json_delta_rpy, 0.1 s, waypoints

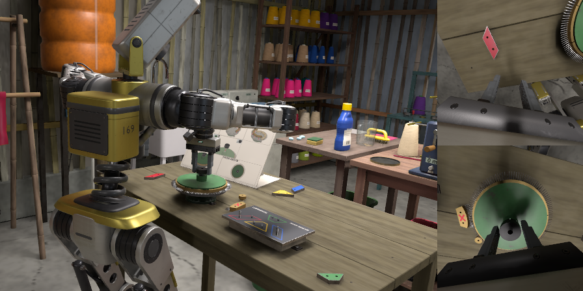R 336 -78 108, 0 0 -100, -10 99 0, 46. L 340 180 132, 0 0 -100, -68 -73 0, 42. Base. Camera -916 -807 534, 86 46 -22, 48 -87 6

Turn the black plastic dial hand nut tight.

{"right": {"position": {"x": 0.3, "y": 0.0, "z": 0.8}, "rotation": {"roll": 0.0, "pitch": 0.0, "yaw": -0.3}, "grip": 0.32}, "left": {"position": {"x": 0.3, "y": -0.5, "z": 0.0}, "rotation": {"roll": -0.4, "pitch": -0.1, "yaw": -0.6}}, "base": {"forward": 0.4, "left": 0.2, "turn_left": 0.1}}
